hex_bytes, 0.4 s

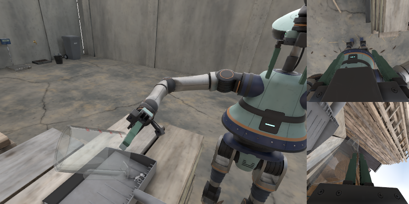R -56 284 323, -25 -5 -97, 55 -83 -10, 7. L 434 138 501, 0 100 0, -88 0 47, 80. Camera 1526, 2 45 89, 100 -5 0

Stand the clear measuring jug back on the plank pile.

6E78446ADBBF711B67FFF800800800800800800000
